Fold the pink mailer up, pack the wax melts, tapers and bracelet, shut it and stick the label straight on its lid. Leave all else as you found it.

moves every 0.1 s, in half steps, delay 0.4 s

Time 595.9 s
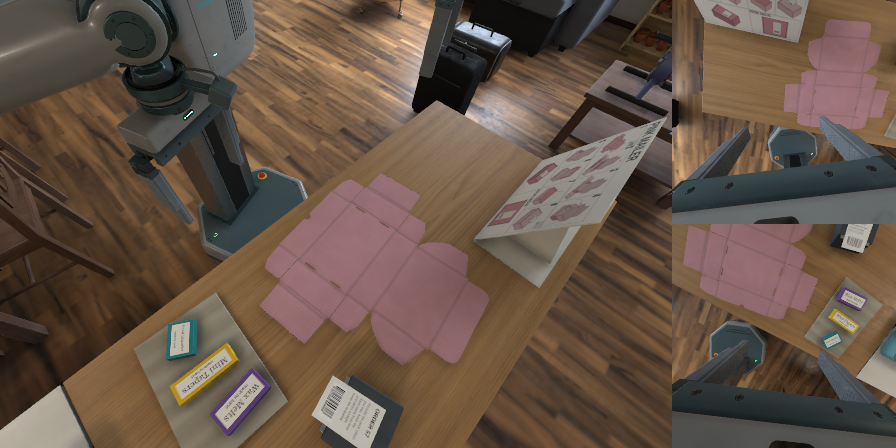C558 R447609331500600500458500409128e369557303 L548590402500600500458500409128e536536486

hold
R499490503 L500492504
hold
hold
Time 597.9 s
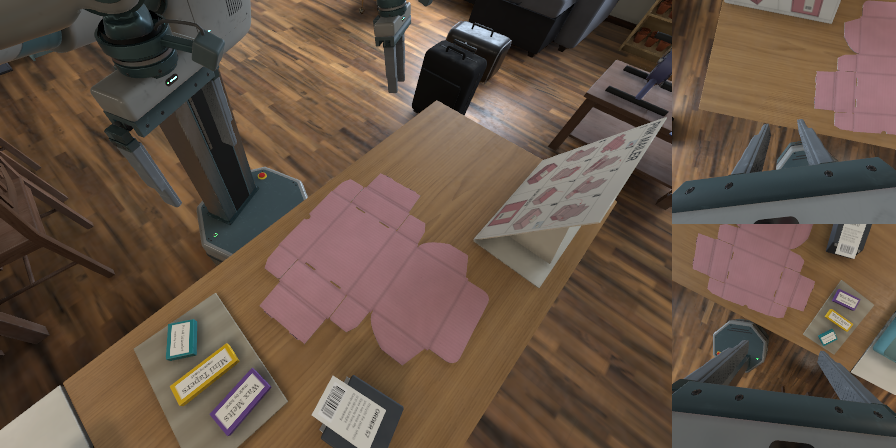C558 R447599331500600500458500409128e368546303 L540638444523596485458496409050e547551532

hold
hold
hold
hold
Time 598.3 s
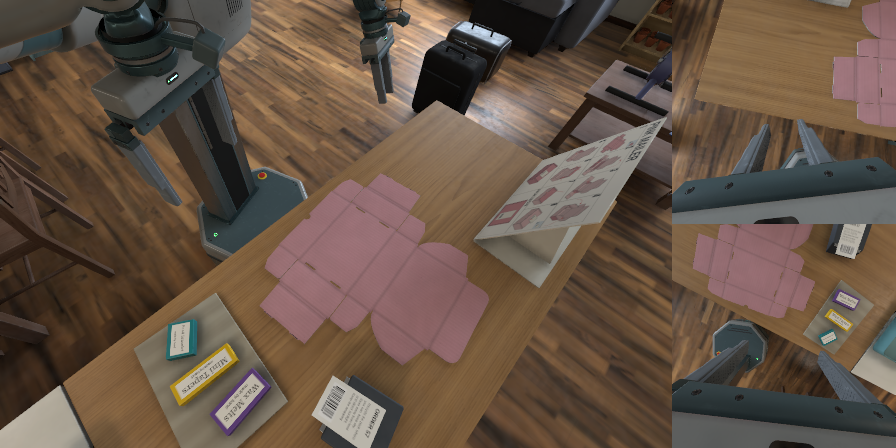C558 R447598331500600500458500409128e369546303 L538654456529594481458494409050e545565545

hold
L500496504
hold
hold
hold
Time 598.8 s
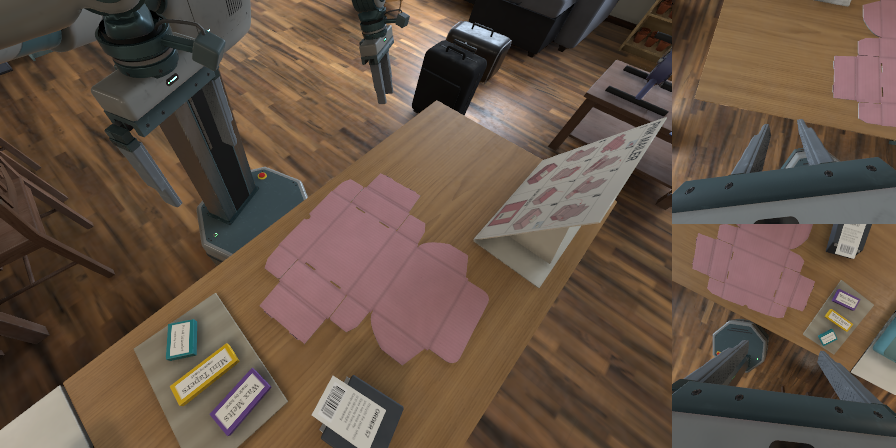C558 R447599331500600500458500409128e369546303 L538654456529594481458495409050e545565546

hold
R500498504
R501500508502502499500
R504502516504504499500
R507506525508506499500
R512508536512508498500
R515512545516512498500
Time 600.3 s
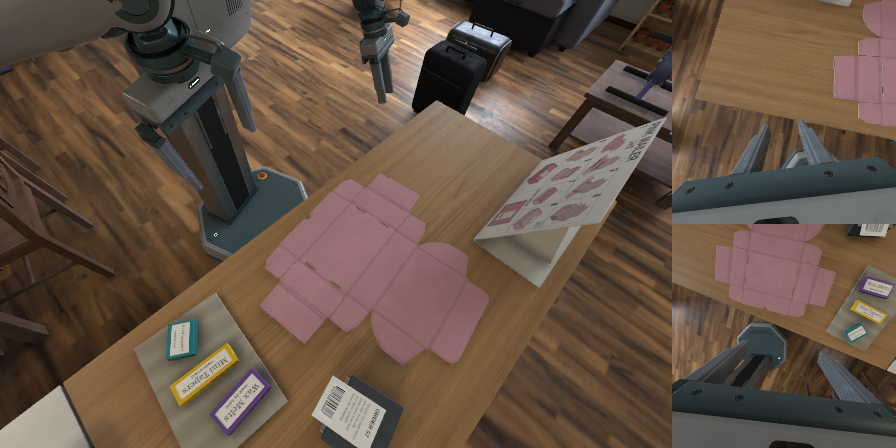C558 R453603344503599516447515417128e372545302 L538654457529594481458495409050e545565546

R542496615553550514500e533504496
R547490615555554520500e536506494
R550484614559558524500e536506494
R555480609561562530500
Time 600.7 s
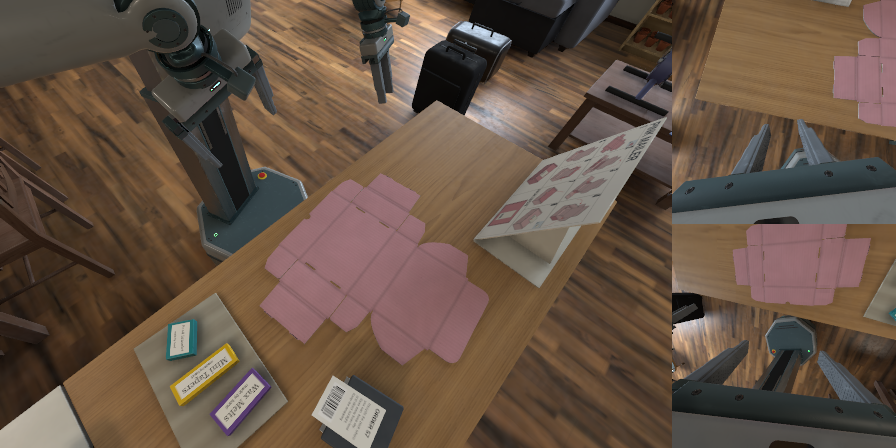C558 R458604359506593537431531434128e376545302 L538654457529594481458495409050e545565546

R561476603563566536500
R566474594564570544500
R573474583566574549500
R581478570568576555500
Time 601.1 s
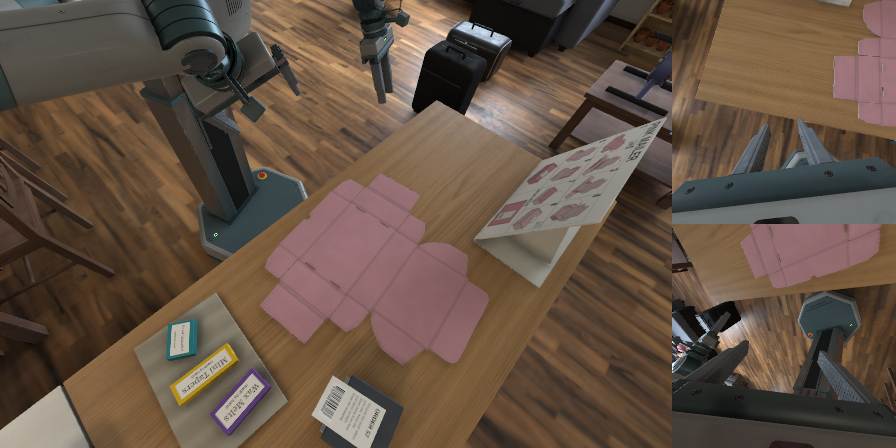C558 R466604378512579560413537468128e382545301 L538654457529594481458495409050e545565546

R586486555569580561500
R592498539568580566500
R594510522569584572500
R597524506570586576500
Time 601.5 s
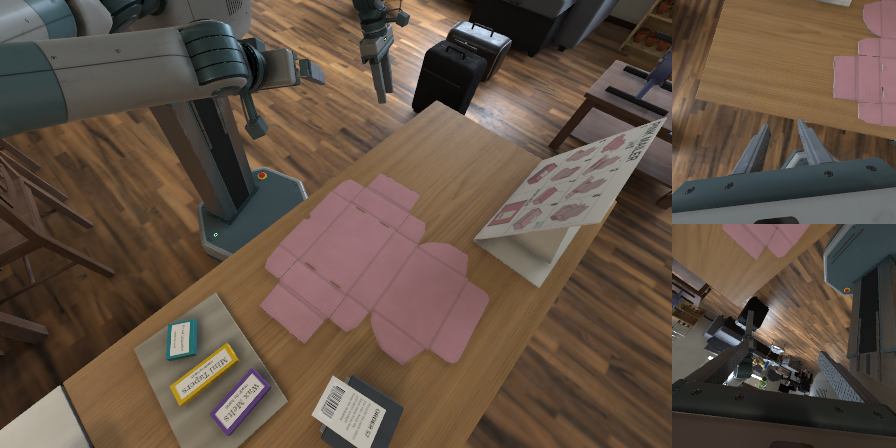C558 R477600394523558578403518515128e389546300 L538654457529594481458495409050e545565546

R594536489571588580500
R592542477573588583500
R588542466572586581500
R581540460571584580500e543530501
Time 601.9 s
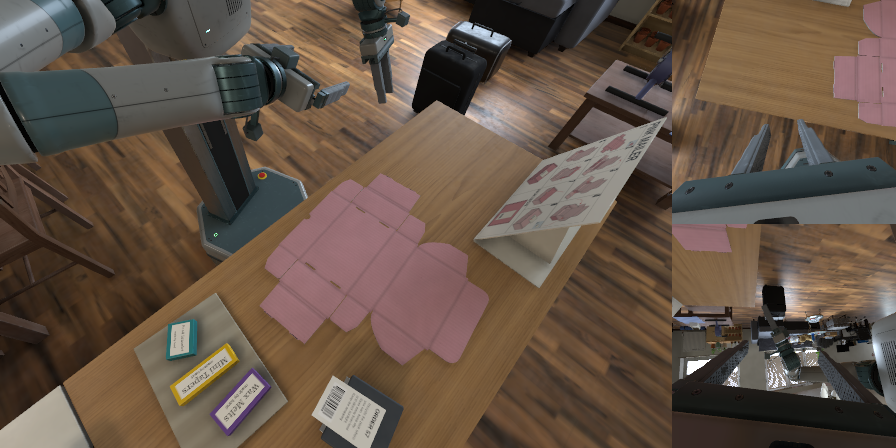C558 R492599402542539582421470554128e397549299 L538654457529594481458495409050e545565546

R573538455572582575500e542526503
R564536454572580571500e540522504
R555538453571578567500e541522506
R544544453569576563500e542518508
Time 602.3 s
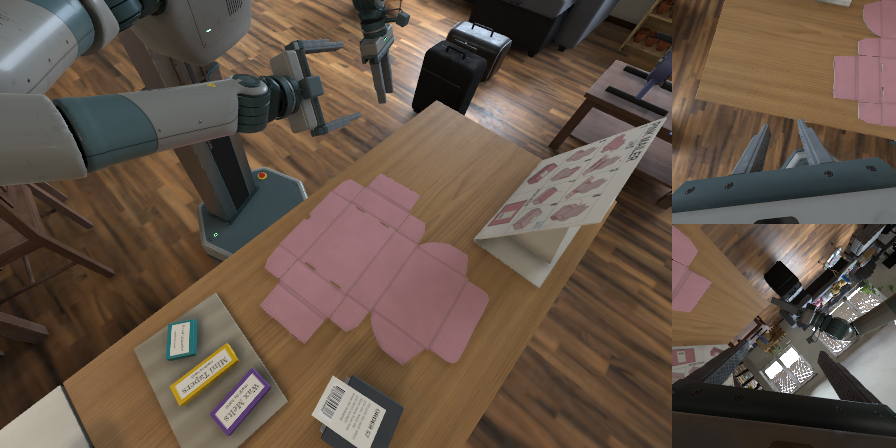C558 R507605399564532570478421557128e404555299 L538654457529594481458495409050e545565546

R533552453566576560500
R523558455564576559500
R513562456561576558500e540524508
R503564458560576554500e540520510
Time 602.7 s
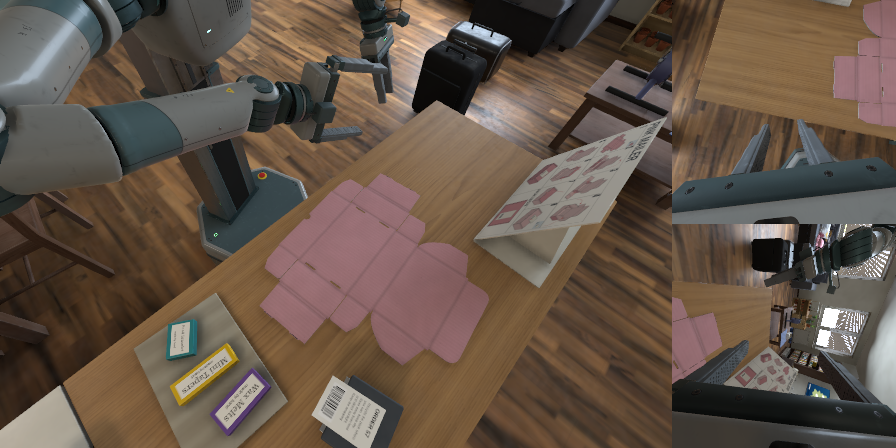C558 R519612392577537551534407516128e410559300 L538654457529594481458495409050e545565546

R494564462554576552500e537520507
R484564465550574547500e535520508
R475566469545572545500e533522507
R468564472543570544500e531516509
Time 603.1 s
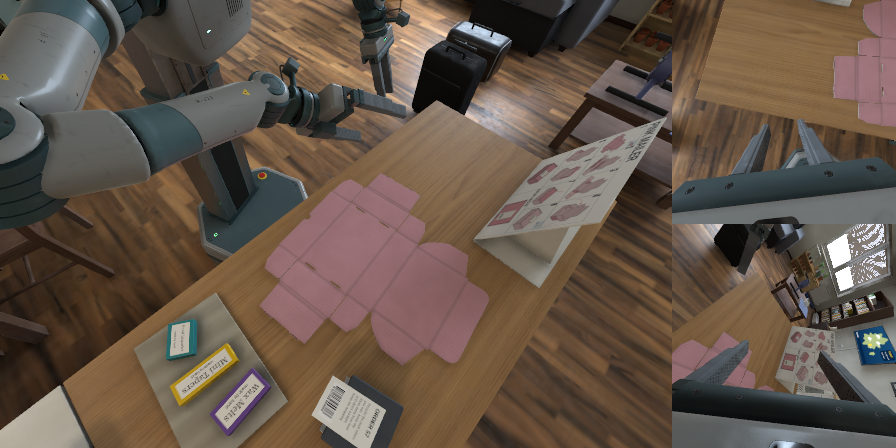C558 R524621384581549533559428463128e416563301 L538654457529594481458495409050e545565546

R463560476539568541500
R458556480534566538500
R454552481529562536500
R454548486526558533500
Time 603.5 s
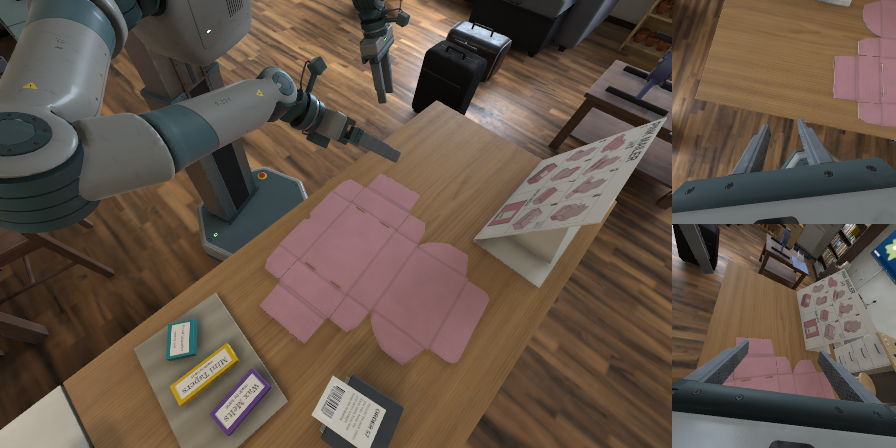C558 R522632377575564517549463421128e421566302 L538654457529594481458495409050e545565546

R452542486522556530500
R451538489517552528500
R451532491514548525500
R455528494511542524500
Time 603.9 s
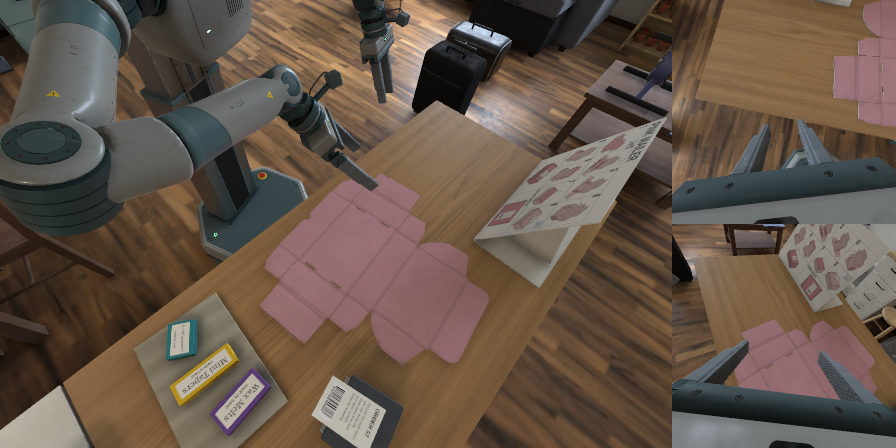C558 R516642374563577505520490403128e426570303 L538654457529594481458495409050e545565546

R459524494510538520500
R462520495509534518500
R466516496506530515500
R469512497505524513500
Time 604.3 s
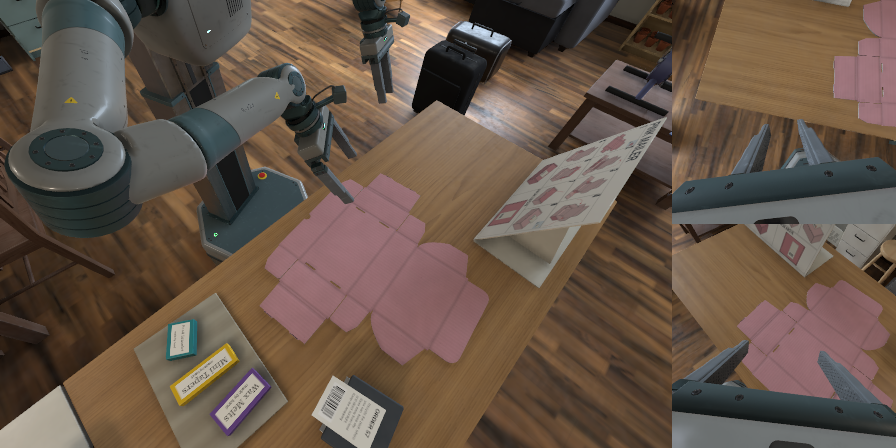C558 R508649371550587497490503401128e429573304 L538654457529594481458495409050e545565546

R476510499502520510500
R480506499503516507500
R487504501502510506500
R492502501501506504500
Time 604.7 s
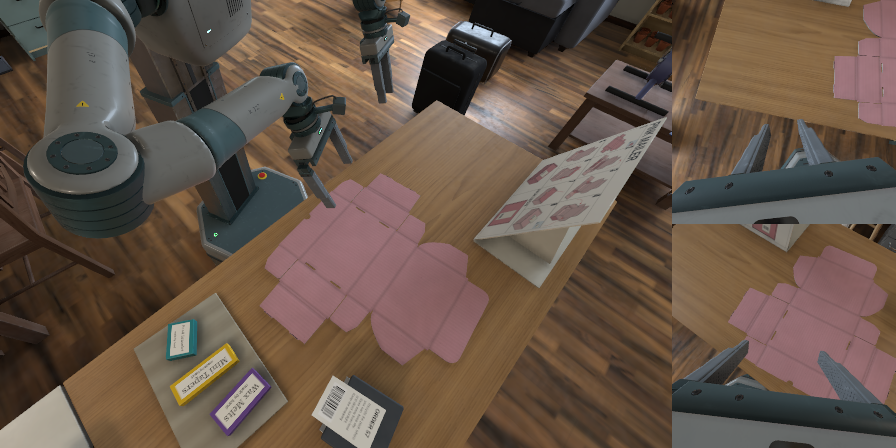C558 R502653370539592493469506405128e431575305 L538654457529594481458495409050e545565546

R494500500
hold
hold
R498498501
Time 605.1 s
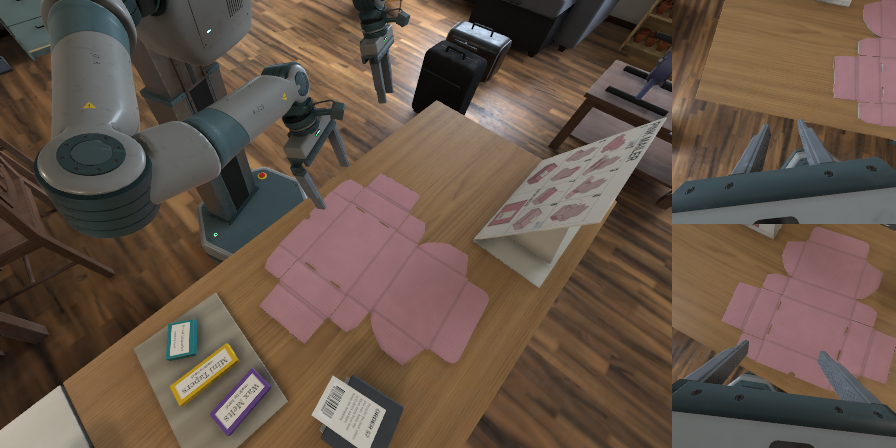C558 R499654370534594491459506409128e432575306 L538654457529594481458495409050e545565546

hold
hold
hold
hold
R496496501
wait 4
B501496496
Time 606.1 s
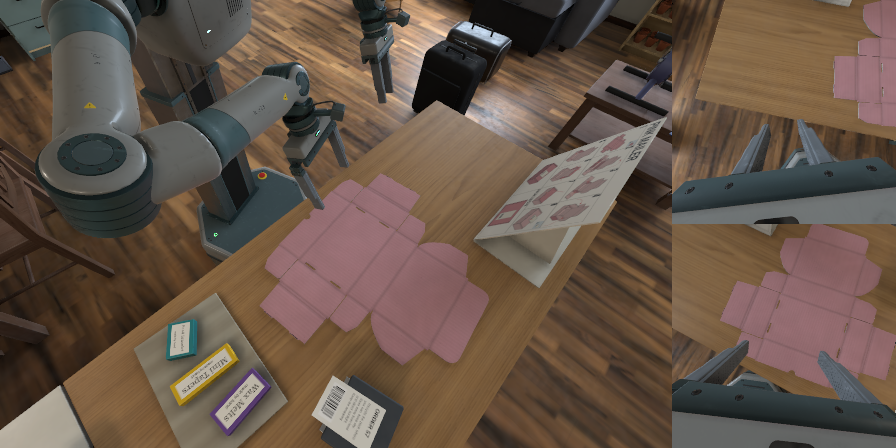C558 R498655370533594490458505409128e432575306 L538654457529594481458495409050e545565546

B504485486
R497500499 L497498499 B508469471
B511456459
B513448452
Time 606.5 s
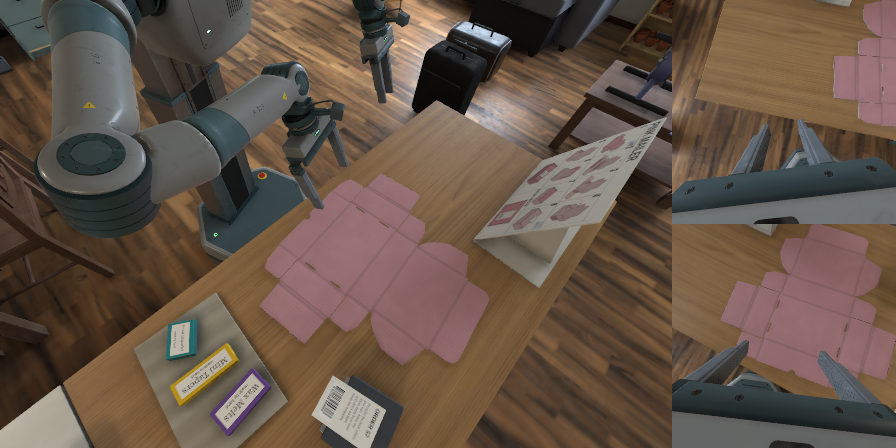C558 R498654370533594490458505409128e432575306 L538654457529594481458495409050e545565546

B513447451
B512453456
B508465467
B504481481
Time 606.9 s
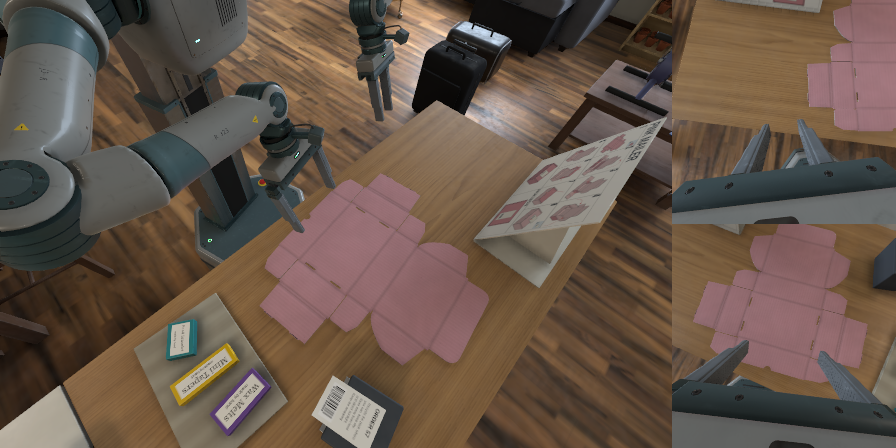C558 R486654348532594487450505414128e417575292 L534654431527594478450494414050e548565523

L503500514
hold
hold
hold
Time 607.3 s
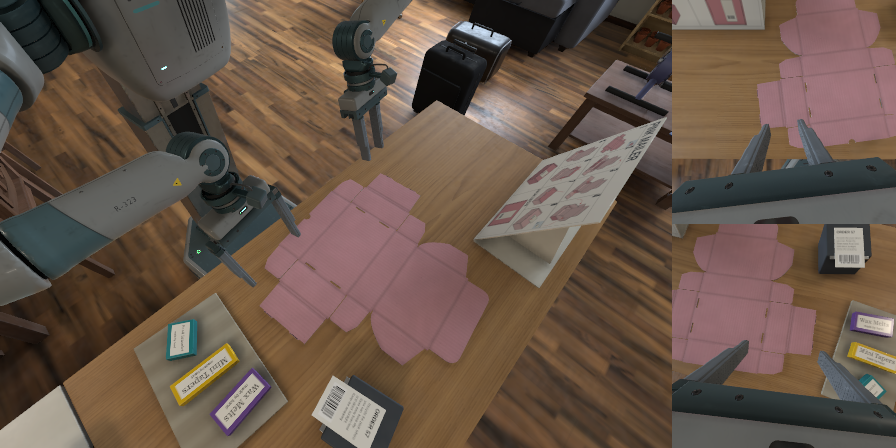C558 R467655319531594485441506420128e392575272 L524654396525594476440495420050e550565485

hold
hold
hold
hold
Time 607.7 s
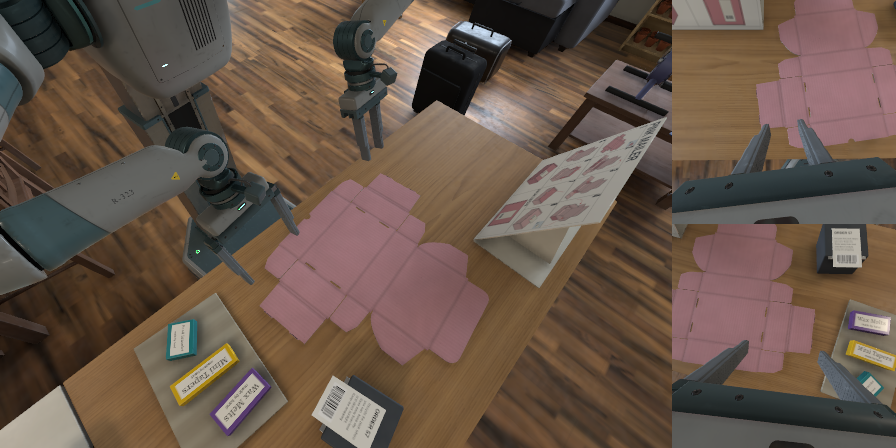C558 R468654321530594483440505420128e390575271 L525654398524594475440494420050e550565483

hold
hold
hold
R496506501499500498460 L496506500499500498500
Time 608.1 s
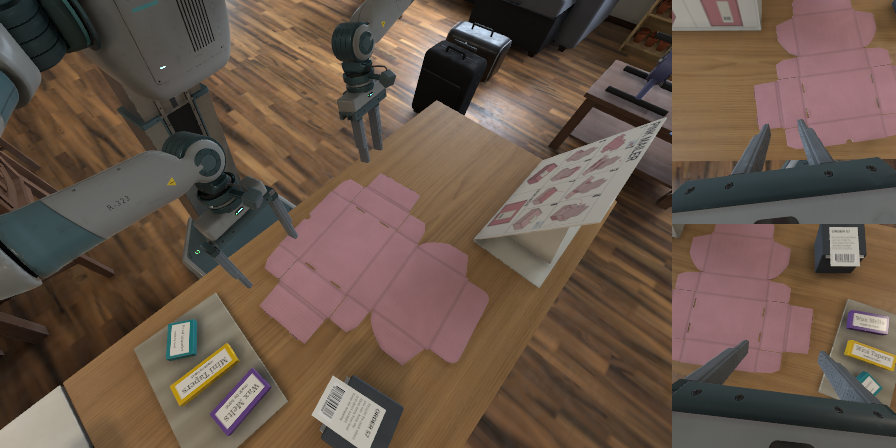C558 R467654320530594484440506420128e389575271 L524654396524594475440495420050e550565482

R492542512495500491460 L485542501495500493500
R488584524490502485460 L473584502488498485500
R484610532488502479462 L465612503482498481500e495618476
R487612533486502475500 L462612502479498480500e487630477
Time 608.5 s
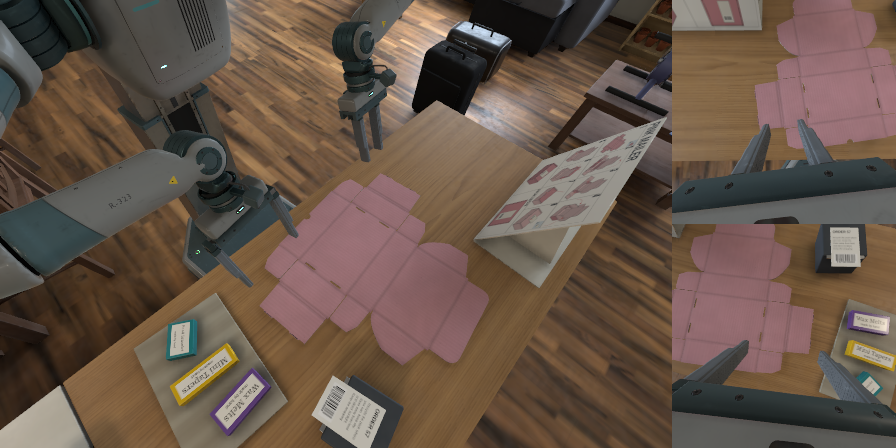C558 R467654320530594484440505420128e389575271 L524654397524594475440495420050e550565482

R490598530485500473500 L468600501479498478500e483622483
R492586523484500474500 L475586501479498480500e479612489
R495570515488500481500 L482570498485498484500e480590493
R498558511493500488500 L489558498489500489500e484562493
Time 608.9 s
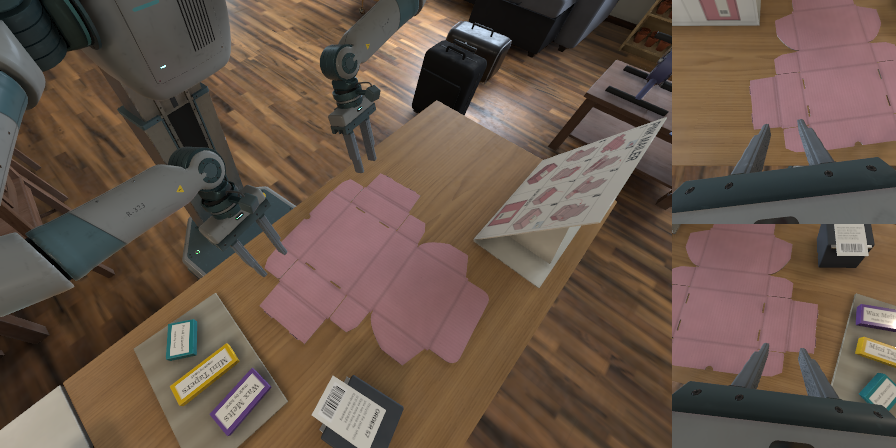C558 R466668323537590479440506420050e390586272 L521667397532590470440494420050e550576480

R500544506 L495544498e489538494
R500534504 L497536499e492526497
R499520503
L498510501
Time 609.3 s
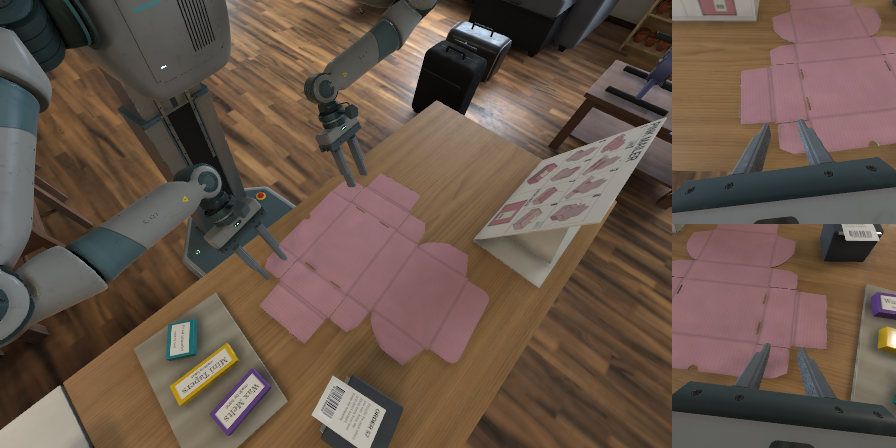C558 R465682326548583472441507420050e389603276 L517682397541583462441492420050e547595477

hold
hold
R503502507 L492504495
R507502512 L487502488
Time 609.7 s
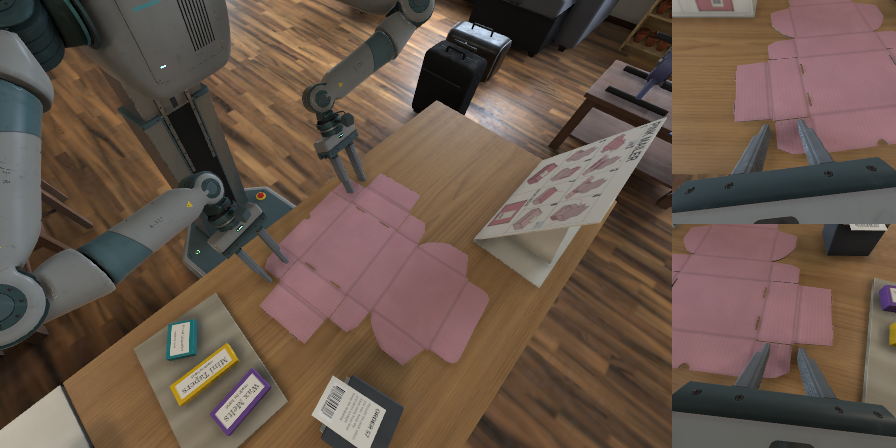C558 R465687327550582471441508420050e388607278 L517687396543581460440492420050e545601477

R511502517 L483502483
R514500520502500499500 L481500479
R511494517e519500504 L485494484
R509486512e513492499 L492486490
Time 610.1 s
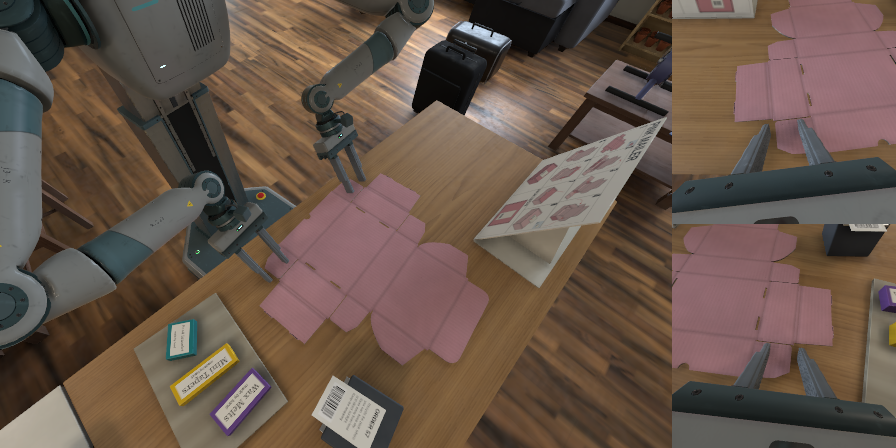C558 R465687327550582470441507420051e389608278 L516687396543581461440493420051e545601476

R506472510e509484496 L492472490
R508458514e513480495 L489458489
R512450521e520480497 L485448482
R513450523505498496500e518480497 L482450481497502503500
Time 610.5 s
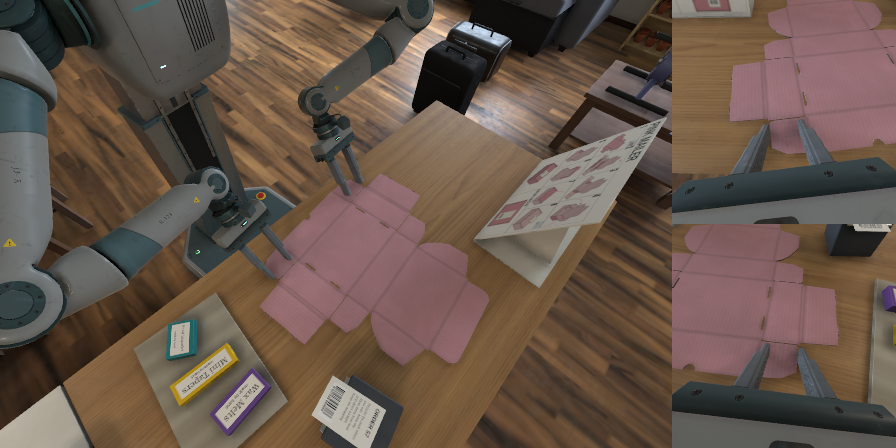C558 R466687329549582470440506420051e392609279 L515687394543582461441494420052e545603472

R503476507512498491500e472484487 L494476496488502509500
R489508487520498484500e415488479 L508508514480502514500
R481534479523498482500 L516534524475502518500
R483540483523498482500 L512540521477500518500
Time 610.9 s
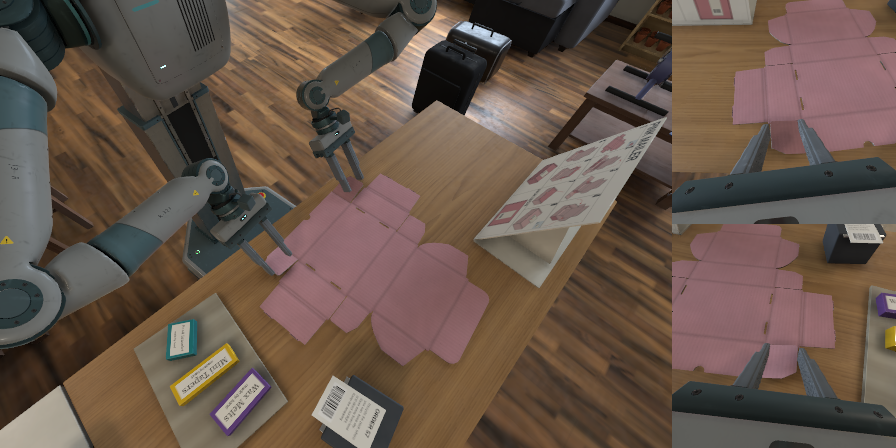C558 R467681330548582469440506421052e394606279 L514681393543582462441494420052e546600471

R495526498520500484500 L503528507480500514500
R506510510518500486500 L491510493484500513500e493506537
R514488520516500487500 L485488482484500513500e499494520
R518470523515500488500 L480470476485500510500e504490511
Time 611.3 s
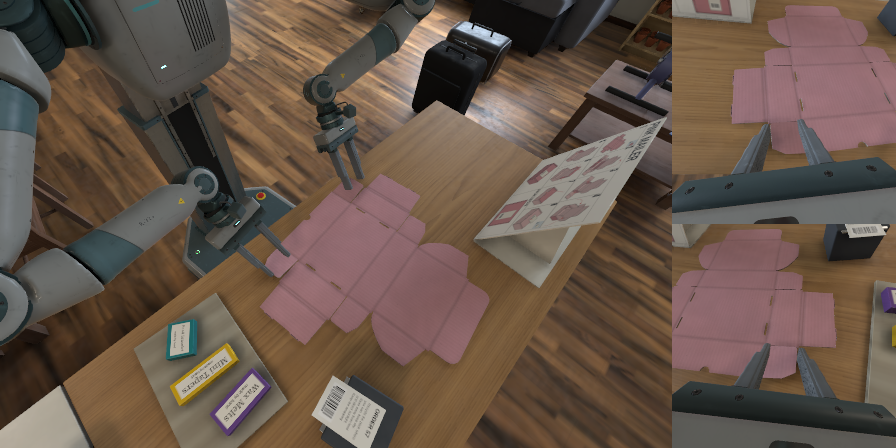C558 R466682328554581477441518421050e386605277 L515682394537580454441482421050e546599480

R522460534513498491500 L473460470485502510500
R531456548513498491500 L464456458487502509500
R542462563515496490500 L452462441485504512500
R545472560513498491500e549516511 L455472438488502509500e503514447
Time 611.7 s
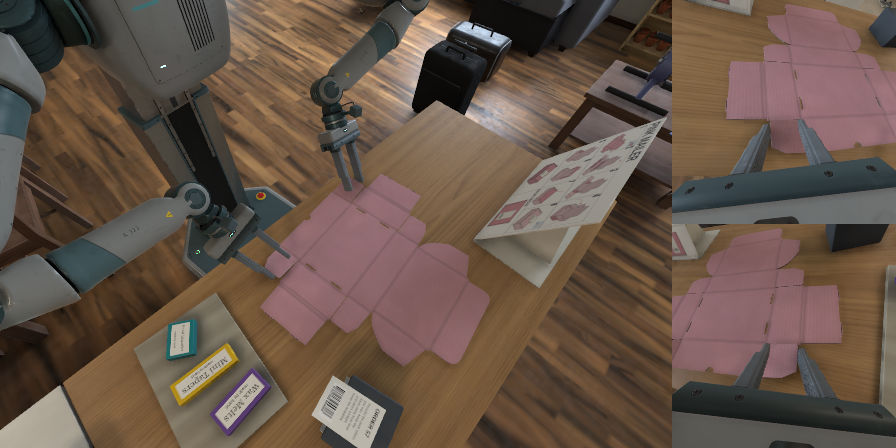C558 R467684329560578485442529424052e377606276 L515684394532578447444471423052e544600489

R546482564510500492500e561522515 L451482435490502508500e501522435
R546494568508500493500e571532522 L450494436491500505500e497530426
R544512564506500493500 L451512440491500505500e489542433
R539528556508500493500 L458528448490500506500e485546450
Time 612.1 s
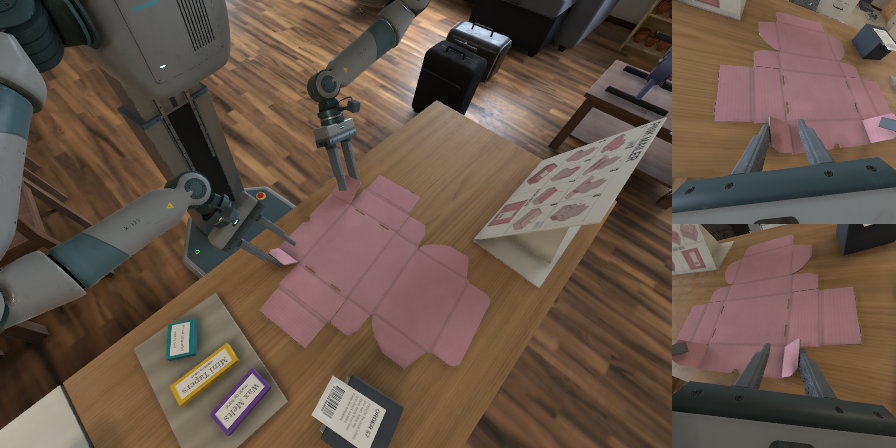C558 R472678336564576490444537426050e379606276 L510677387528576441445463425051e545599488

R526538539512500491500 L469538463488500509500
R514538525512500491500 L481538479488500509500
R501514508503500497500 L494514496496500501500
R492488495491500505500 L504488509508500493500
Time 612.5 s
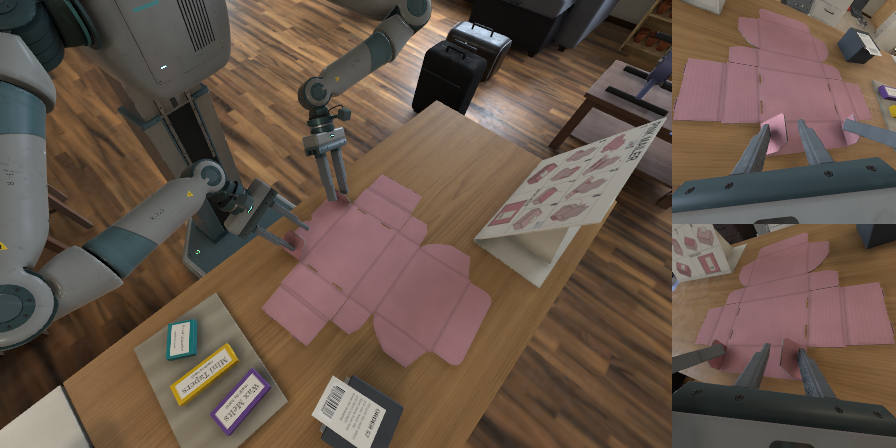C558 R479677346567574494446543428050e389610279 L502677377525574438446457427051e544604476

R481476477474500521500 L516476526527500481500
R470470460458500531500e581452499 L528470540542500471500e518444420
R462478457455500534500e585454504 L530478549545500467500e514446413
R455490462457500532500e576468509 L525490553543500468500
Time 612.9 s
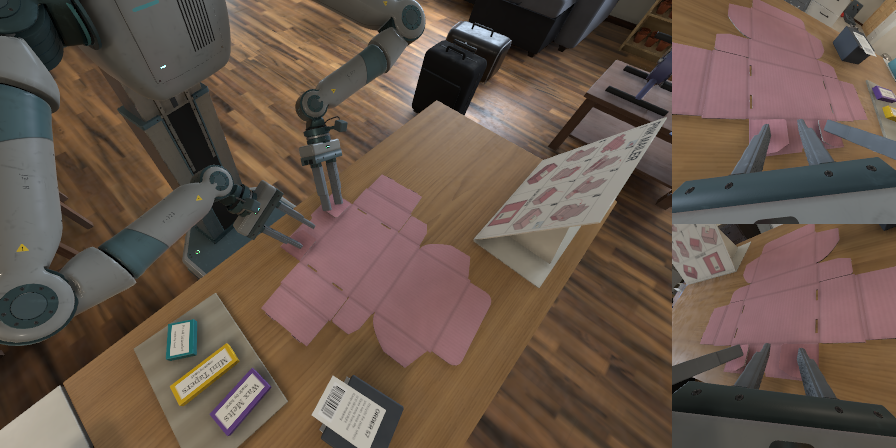C558 R482682350569572496447547429050e390617282 L499682373523572434447453429050e542610474

R451506472462500530500 L513506555539500472500
R450516483465500526500 L501516553535500474500
R462514491475500518500 L496516540525500482500
hold
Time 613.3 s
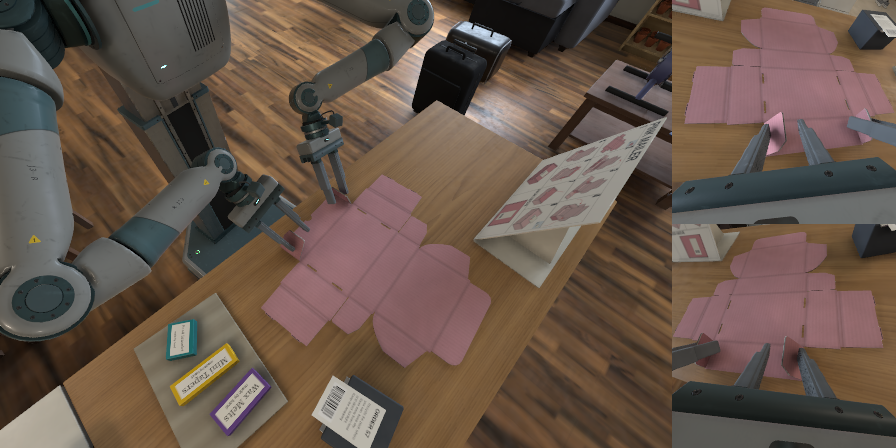C558 R477678344558579481442524422050e400611282 L503678379534579450442476422050e544604465

hold
hold
hold
hold
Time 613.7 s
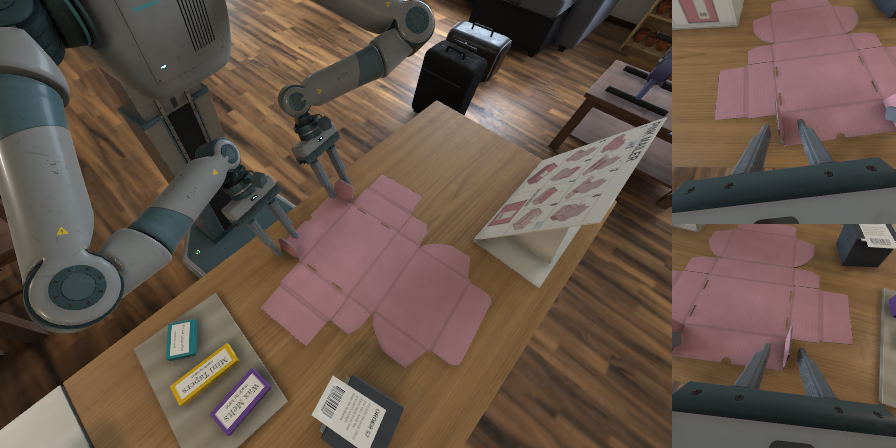C558 R470680341547582467441502420050e409611285 L504680387545582464440498420050e543603455

hold
hold
L497498499
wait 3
R503498497500500500460 L503500497499500498460
R506498493501500502460 L506498493502500499460
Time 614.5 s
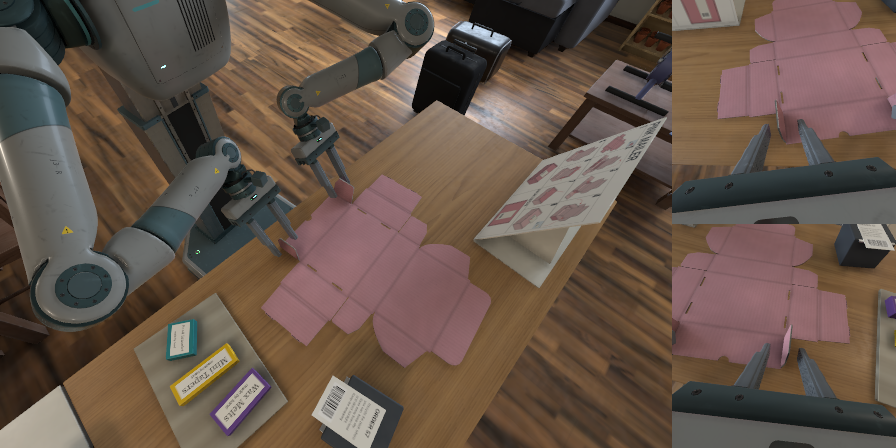C558 R470681341546582466440500420050e410611286 L504681387546582465440500420050e543604453

R506496493505500509462 L506496493507500508465
R502492495514500518500 L503490497514500518500e515456505
R501486497524500536500 L502486499526500535500e524428512
R500482500537500550500 L501482502536500548500
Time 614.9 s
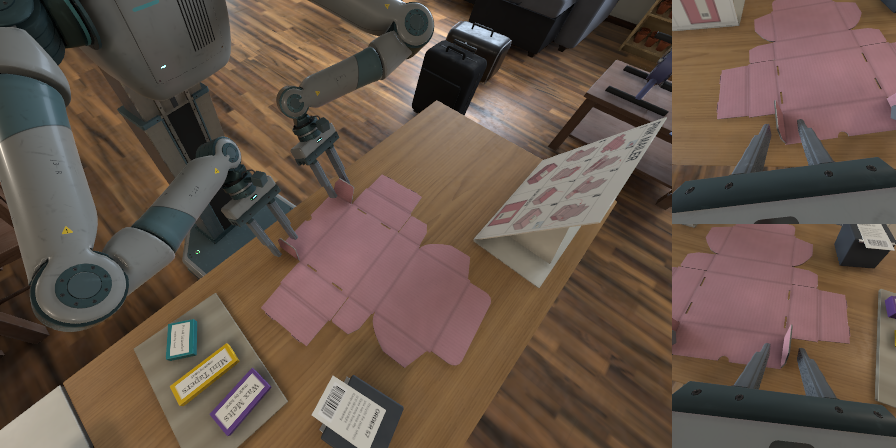C558 R470681341546582466441500420038e410611286 L504681387546582465440500420036e543604453

R500482500545500560500 L501482502545500560500
R500484500549500565500 L503484501549500565500
R500486500549502567500 L503486501549500567500
R502490499550500569500e540468508 L504490500550500569500
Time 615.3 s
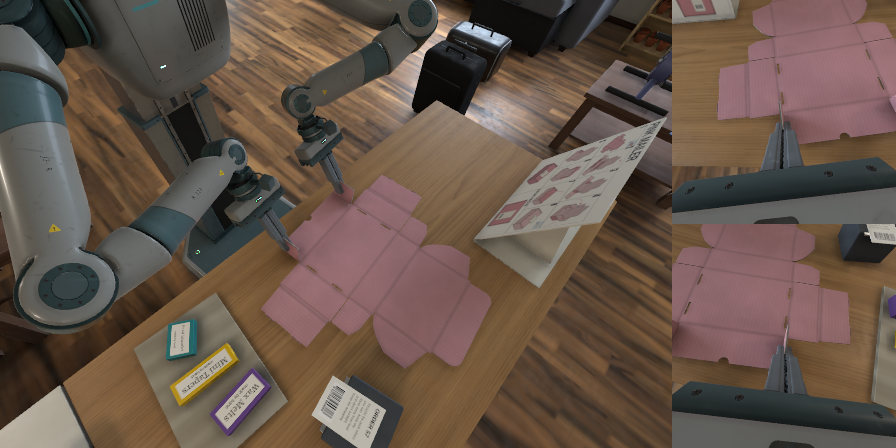C558 R471680340539588471440500420002e410606284 L505680386539588471440500420002e544598453

R502494499550500569500 L504494499552500568500
R503500497551500570500 L504500499552498568500
R501506497550500569500 L504506499551500566500
R502510499549500567500 L502512499549500565500
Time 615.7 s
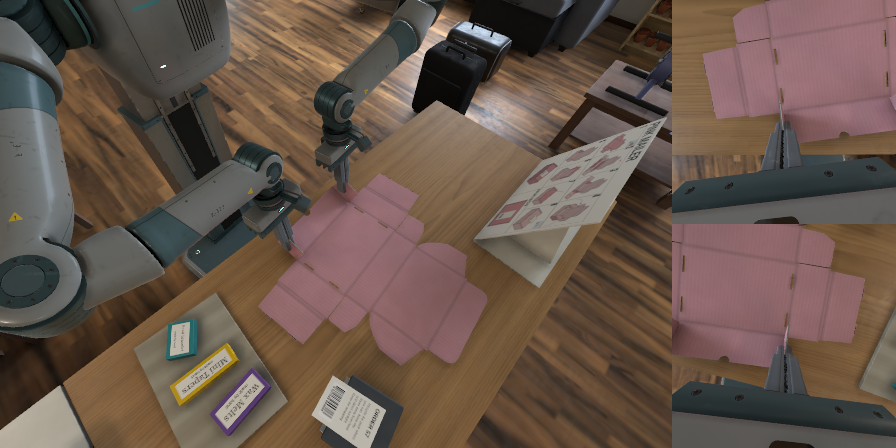C558 R472677339506600496440500420002e412595281 L506677385506600496440500420002e548585455

R500514500545500562500 L501516502545500562500
R499518503541500557500 L499520503543500556500
R497518503536500548500 L497522503538500548500
R496518506530500540500e571548584 L493520505530500538500
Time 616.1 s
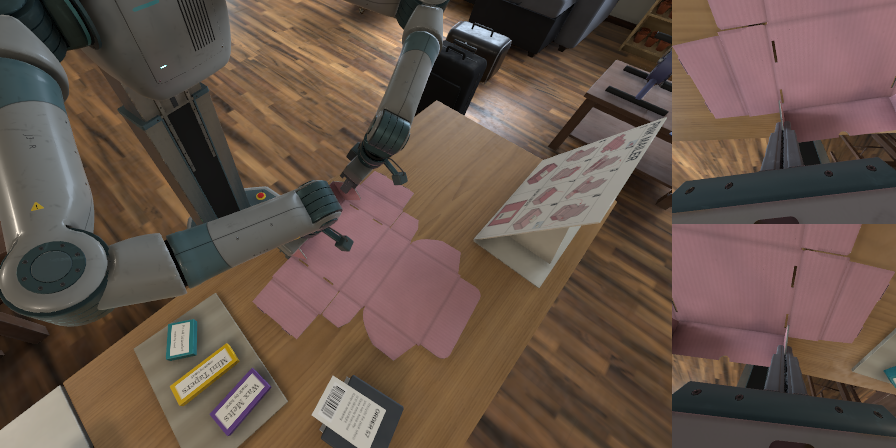C558 R473676338468592524440500420002e421594285 L507675384468591524440500420002e546587447

R494514507518500525500e549530560 L492518507518500523500
Re528514534 L492514507508500510500
hold
hold
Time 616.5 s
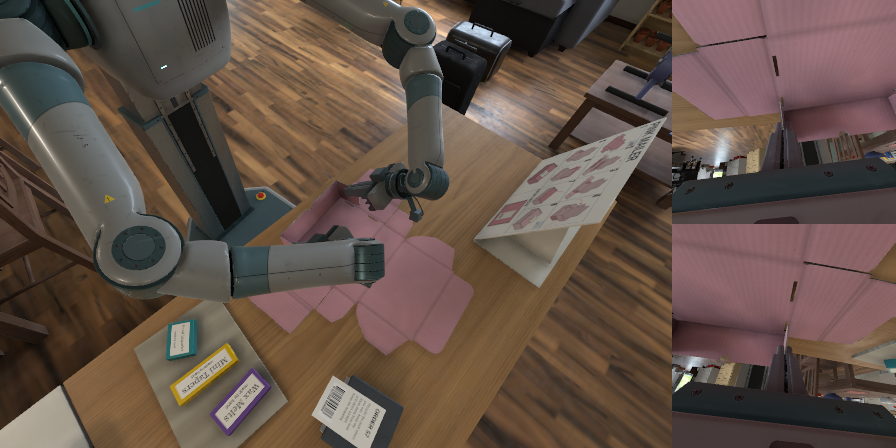C558 R474677338439565545440500420002e435604298 L509677384439565545440500420002e537600431

R495506504 L493510505499500498500
hold
hold
R495506504499500498540 L493510505499500498540
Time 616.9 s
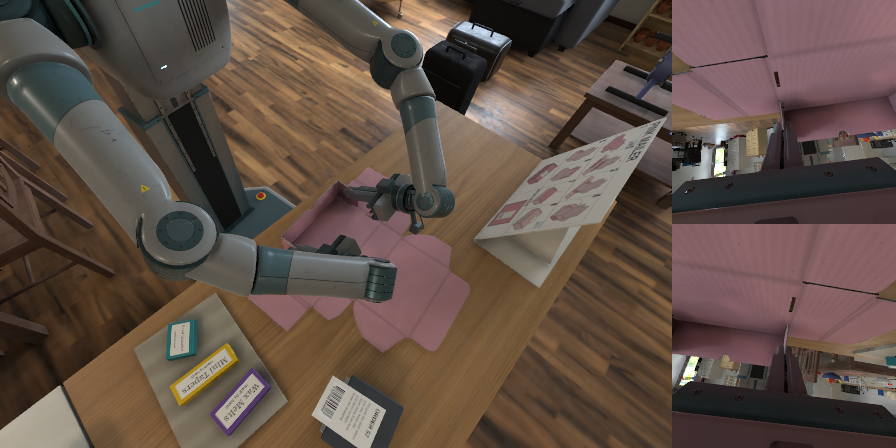C558 R474678338432554550440500420002e441607305 L508678384433554550440500420002e532605424

R497506503499500498540 L495510504499500498540
R497504503499500498540e506496504 L498504505499500498540
R496498501499500498540 L500498504499500498538
R496498501500500500533
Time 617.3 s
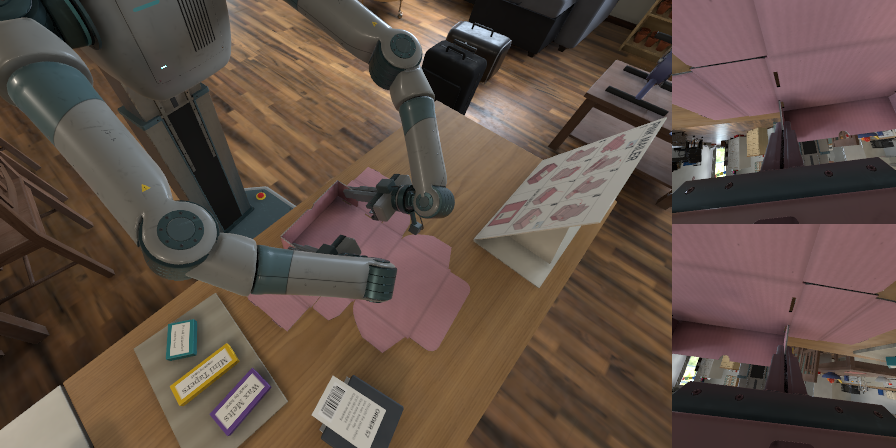C558 R474678338432554550440500420002e441607305 L508678384433554551440500420002e532605424

hold
R500498500 L498498501
R500496500 L500496500
R514488482492500490500e509472495 L523488493492500490500
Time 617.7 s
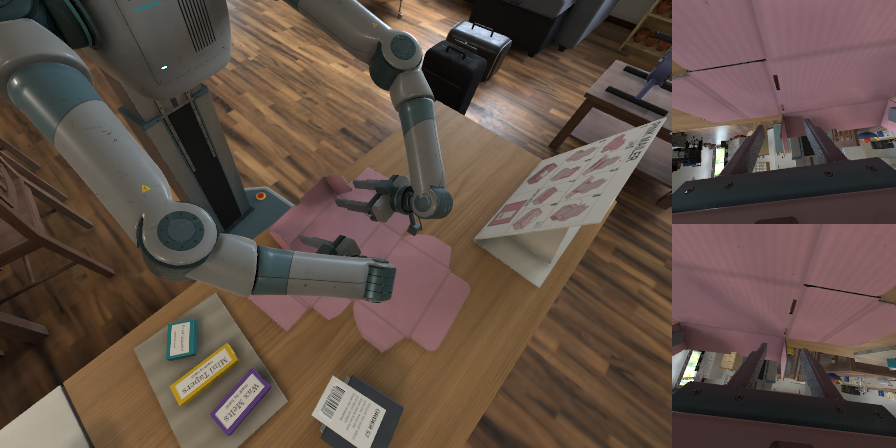C558 R474679338433554550440500420077e441607304 L508679384433554550440500420080e532606425

R539472444478500470500e494434464 L567472479478500472500
R543464412466500455500e468406433 L596464482466500455500
R515472406463502448500 L594470511461498449500e569408596
R478486416465502447500e384434395 L573484545460498451500e570418636
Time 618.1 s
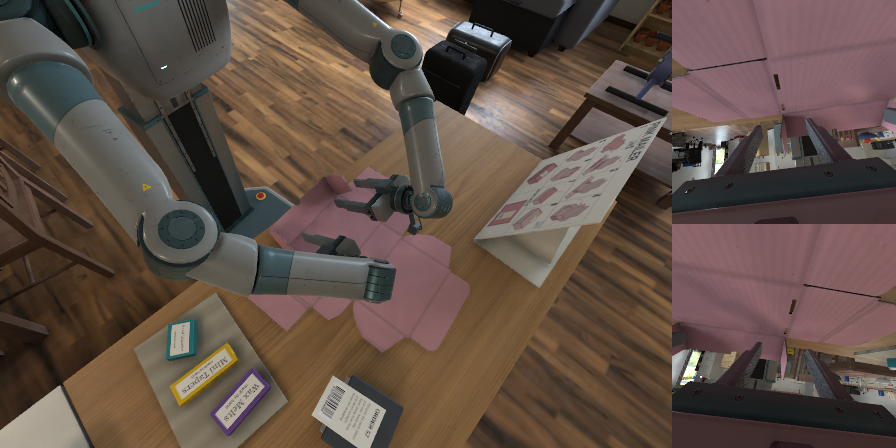C558 R474679338433554550440500420080e441607305 L508679384433555550440500420080e532606425

R446498420466502445500e349452391 L559498576458498452500
R429504420465502443500 L555504592455498451500
R422524425464502441500 L548524595453498450500
R424552442467502442500 L534550588454498453500
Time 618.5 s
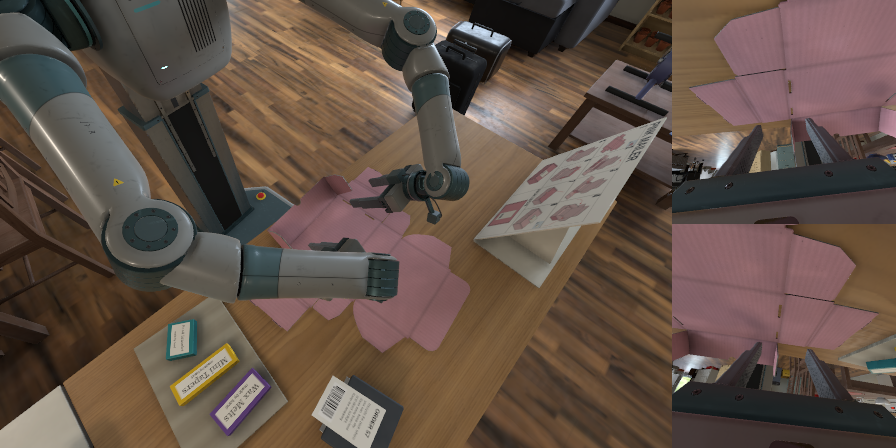C558 R480675327445573541440500420080e437594295 L521675382446573541440500420080e539594432

R442556467476502456500 L516554564463498465500
R468538484487500473500 L506538536478500481500
hold
hold
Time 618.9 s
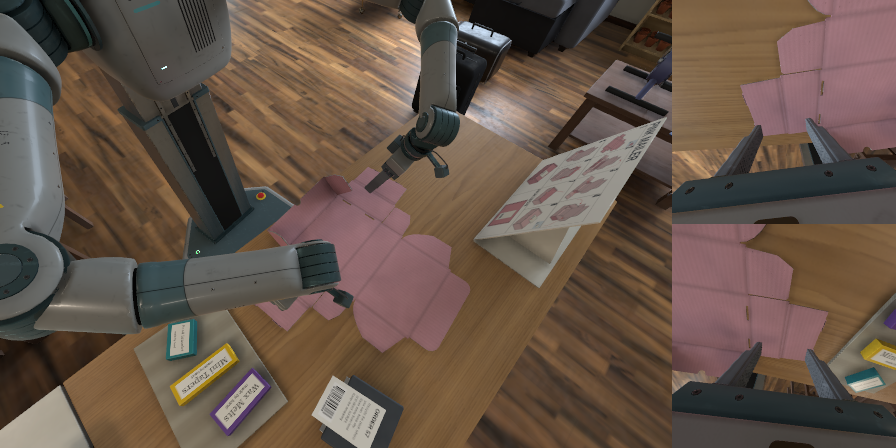C558 R470676313473593523440502420080e409586278 L531676395470593519440498420080e549584463

hold
hold
hold
hold
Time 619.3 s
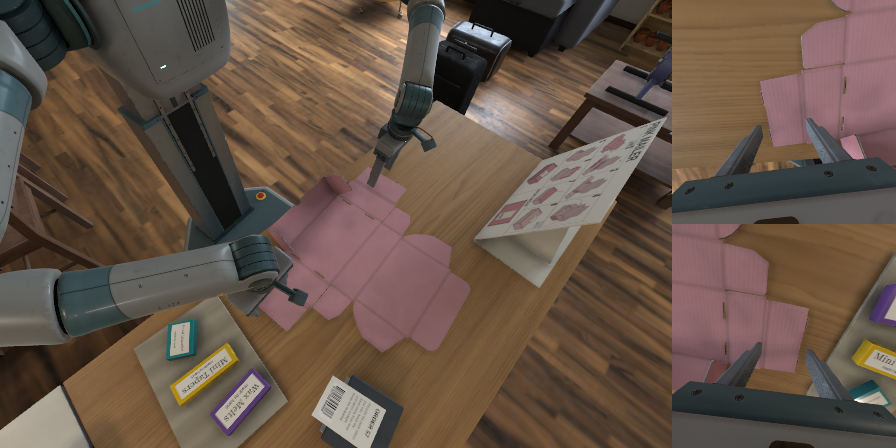C558 R462683309492599513440506420080e392588273 L533683403485599503440494420080e549585480

R496498501
L498498501
hold
hold
